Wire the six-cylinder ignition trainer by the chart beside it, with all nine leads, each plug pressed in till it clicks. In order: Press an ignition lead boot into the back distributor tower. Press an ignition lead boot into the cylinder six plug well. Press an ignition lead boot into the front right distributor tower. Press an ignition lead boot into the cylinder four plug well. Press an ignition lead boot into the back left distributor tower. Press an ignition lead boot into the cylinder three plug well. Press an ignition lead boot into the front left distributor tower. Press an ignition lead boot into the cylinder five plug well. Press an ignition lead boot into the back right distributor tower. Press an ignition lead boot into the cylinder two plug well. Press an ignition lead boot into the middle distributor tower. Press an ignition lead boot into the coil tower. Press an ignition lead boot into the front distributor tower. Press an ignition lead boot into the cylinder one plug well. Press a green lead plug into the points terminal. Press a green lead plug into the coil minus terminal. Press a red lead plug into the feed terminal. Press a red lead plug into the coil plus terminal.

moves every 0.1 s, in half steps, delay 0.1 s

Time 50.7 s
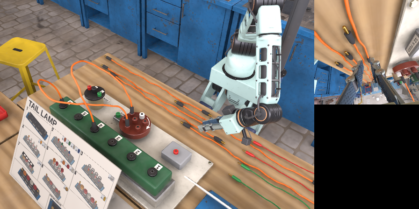C543 R550711447446571545435499424021e585598477

R444514541
R449516537
R462522530
R476524520
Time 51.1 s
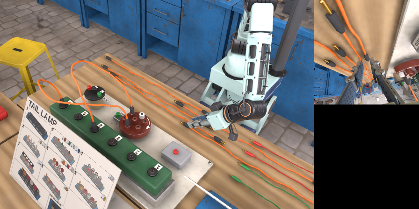C543 R539714455447571546435499424021e582597480

R490522508
R496516501
R498510500
hold
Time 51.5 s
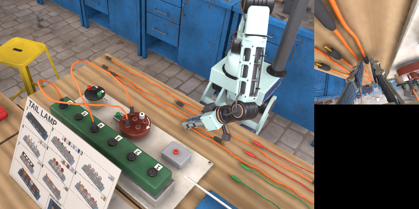C543 R536718457446571546435499424021e580599478

hold
hold
R502500500500500500479
hold
hold
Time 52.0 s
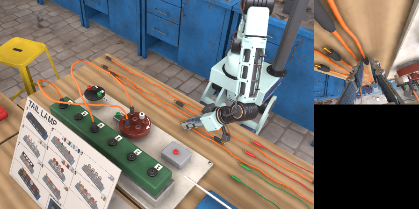C543 R536719458446571546435499424018e580599478

hold
hold
hold
R498496498
R496490497
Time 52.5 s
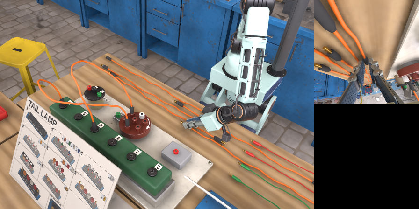C543 R536719458446571546435499424014e580599478

R495490493
R490494488
R488502488
R491508492
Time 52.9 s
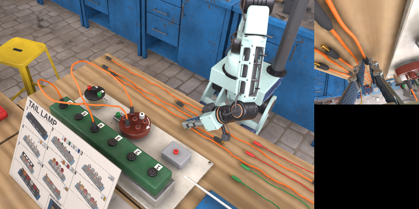C543 R534717456447571546435499424014e579599478

R497508495
hold
hold
hold
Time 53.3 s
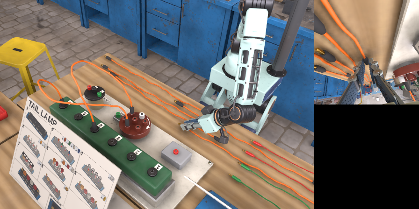C543 R534718455446571546435499424014e579600477

R500500500500500500514
R500500500500500500507
hold
hold
R500504500
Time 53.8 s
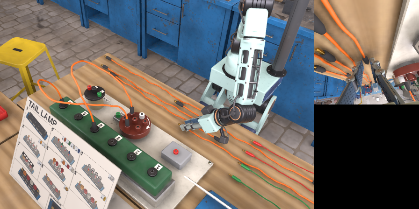C543 R534718455446571546435499424021e579600477

R500512500
R500514500
hold
hold
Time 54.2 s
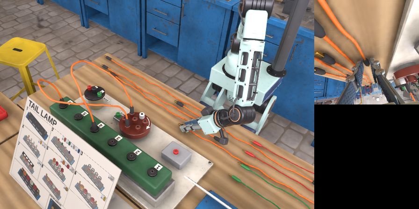C543 R534720455446571546435499424021e579601476

R500502500500500500490
R500502500500500500490
R500502500500500500490
R500502500500500500485
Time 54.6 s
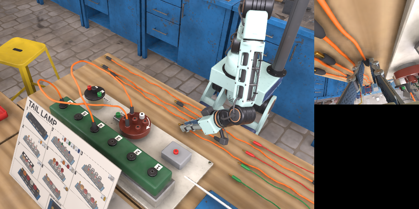C543 R534720455446571546435499424015e579601475

hold
hold
R500498500498500500500
R500470500493504503500
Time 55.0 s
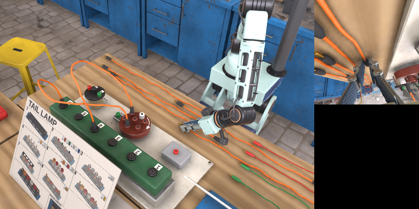C543 R534720455446571546435499424014e579601476

R498442502486512510500
R496434501474522520500
R490442498463532526500
R482446497456538529500
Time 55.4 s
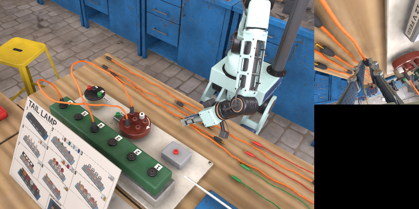C543 R533709455444572541427481434014e583593485

R478450496452538528500
R473456493452538528500
R471460491453538526500
R467460490451538524500
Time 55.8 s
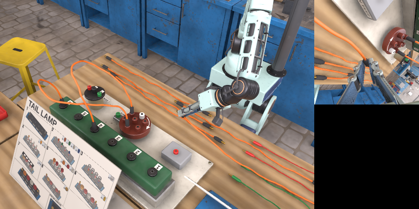C543 R529700454441573533420451464014e586589493

R465462490451538524500
R464466487449538521500
R462468485450538519500
R460468487448538517500
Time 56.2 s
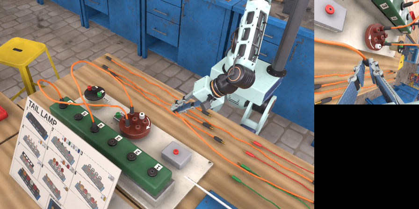C543 R521692451436574523426433510014e588586500

R458470486449538515500
R458472484449538515500
R456476482447538513500
R455482482447536511500
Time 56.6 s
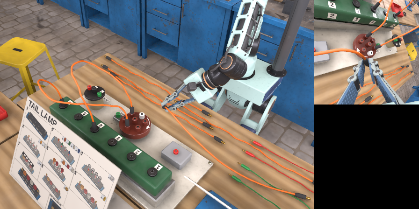C543 R512685448433573514444439555014e588584504

R451486481445536510500
R449496481444538508500
R451508481444538506500
R452522483444536504500
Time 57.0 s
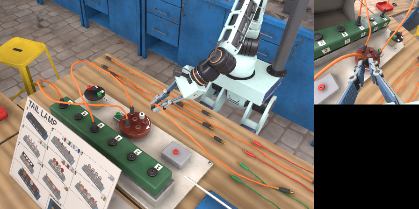C543 R500682444431572502472470591014e586584504

R453532488447534503500
R459542491463522501500
R469544494484508501500
R482530499
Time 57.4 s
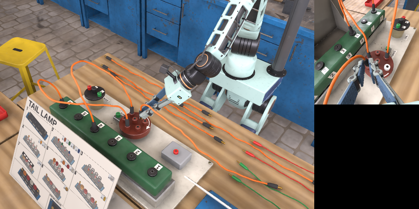C543 R491688441429571494491499600014e584586500

R494510501500500500500
hold
hold
R500510500496500499500
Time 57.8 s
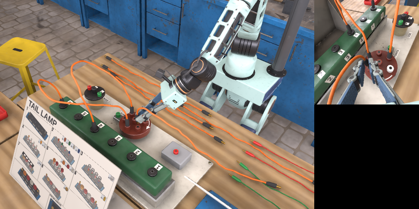C543 R489692441429570494492501600014e582588497

R500520500492500501500
R502520500
R502514500
R500514500
